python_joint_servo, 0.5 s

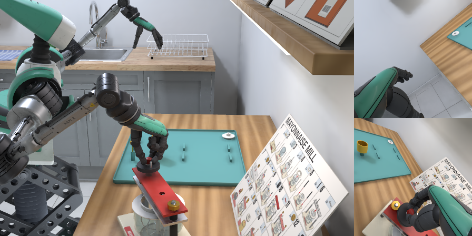R joints 130 117 -84 101 102 -94 -27, 306 -568 197, -1 2 -100, 97 26 0, 7, tips 16 35 124, 23 57 125, 6 57 125, -11 42 56, -22 42 51. L joints 95 67 -43 86 86 -96 -3, 529 395 293, 0 1 -100, -94 34 1, 96, tips 15 12 123, 21 -106 124, 4 -106 125, -13 -107 122, -28 -104 102. Torso joints 205. Base. Camera 107 -1458 640, 28 90 -35, 96 -29 0
right.servo_j([2.268, 2.044, -1.460, 1.762, 1.785, -1.633, -0.475])
right.gripper.move(0.007)
right.move_thumb(0.016, 0.035, 0.124)
right.move_index(0.023, 0.057, 0.125)
right.move_middle(0.006, 0.057, 0.125)
right.move_ring(-0.011, 0.042, 0.056)
right.move_little(-0.022, 0.042, 0.051)
left.servo_j([1.658, 1.167, -0.743, 1.502, 1.499, -1.674, -0.056])
left.gripper.move(0.096)
left.move_thumb(0.015, 0.012, 0.123)
left.move_index(0.021, -0.106, 0.124)
left.move_middle(0.004, -0.106, 0.125)
left.move_ring(-0.013, -0.107, 0.122)
left.move_little(-0.028, -0.104, 0.102)
torso.move(0.205)
base.move(0.000, 0.000, 0.000)

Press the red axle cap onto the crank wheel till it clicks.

right.servo_j([2.280, 2.054, -1.453, 1.782, 1.776, -1.626, -0.476])
right.gripper.move(0.009)
right.move_thumb(0.016, 0.033, 0.124)
right.move_index(0.024, 0.059, 0.126)
right.move_middle(0.006, 0.058, 0.125)
right.move_ring(-0.010, 0.042, 0.056)
right.move_little(-0.021, 0.041, 0.051)
left.servo_j([1.661, 1.166, -0.742, 1.500, 1.499, -1.676, -0.056])
